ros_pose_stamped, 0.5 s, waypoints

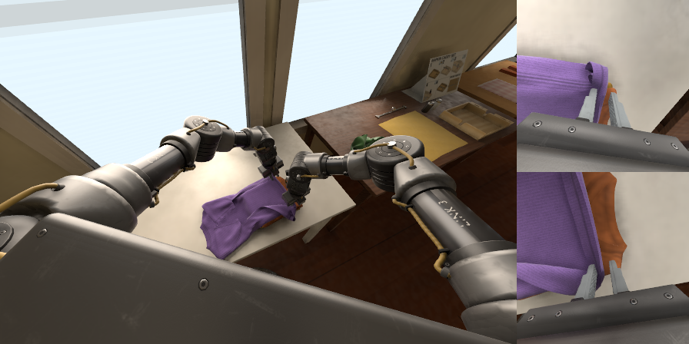R 503 -55 61, 14 -7 -99, 69 -71 15, 24. L 618 61 62, 15 -22 -96, 68 -68 26, 23. Base. Head 14 54. Camera 120 18 789, 56 14 -81, 25 -97 0
right_pose: {position: {x: 0.5034, y: -0.0548, z: 0.0612}, orientation: {x: 0.922, y: 0.379, z: 0.051, w: 0.058}}
right_gripper: {position: 0.0239}
left_pose: {position: {x: 0.6183, y: 0.0607, z: 0.0621}, orientation: {x: 0.917, y: 0.377, z: 0.027, w: 0.131}}
left_gripper: {position: 0.0229}
base: {forward: 0.0000, left: 0.0000, turn_left: 0.000}
head: {pan: 0.249, tilt: 0.950}

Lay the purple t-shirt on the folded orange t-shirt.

right_pose: {position: {x: 0.5133, y: -0.0637, z: 0.0603}, orientation: {x: 0.924, y: 0.375, z: 0.050, w: 0.061}}
right_gripper: {position: 0.0245}
left_pose: {position: {x: 0.6273, y: 0.0514, z: 0.0602}, orientation: {x: 0.918, y: 0.376, z: 0.022, w: 0.125}}
left_gripper: {position: 0.0236}
base: {forward: -0.0001, left: 0.0000, turn_left: 0.001}
